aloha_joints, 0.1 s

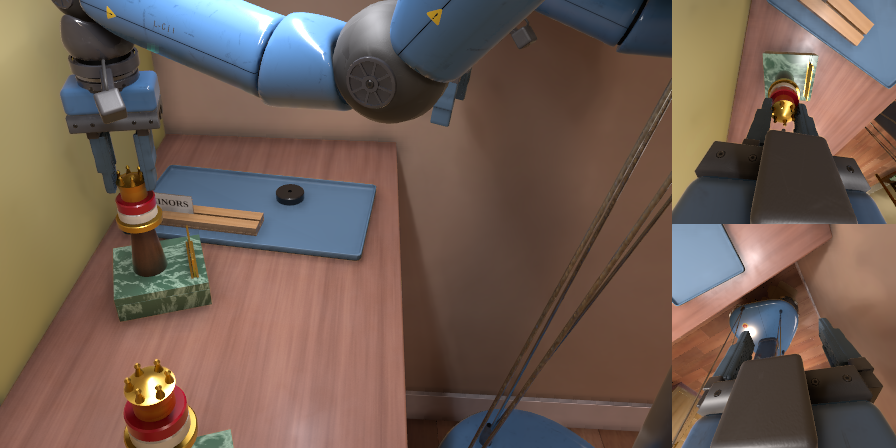R joints 3 -20 127 0 -102 -2, 324 -225 147, 9 0 -100, 0 -100 0, 94. L joints -3 30 72 0 -102 -57, 611 188 175, 0 0 -100, -86 -51 0, 34. Torso joints 823. Camera 151 677 561, 30 -75 -58, -93 -38 1
[-0.050, 0.523, 1.249, 0.005, -1.772, -0.989, 0.36, 0.044, -0.350, 2.214, 0.007, -1.778, -0.042, 1.00, 0.823]

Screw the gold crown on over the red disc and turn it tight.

[-0.049, 0.526, 1.206, 0.005, -1.733, -0.999, 0.23, 0.041, -0.345, 2.207, 0.006, -1.779, -0.040, 1.00, 0.823]
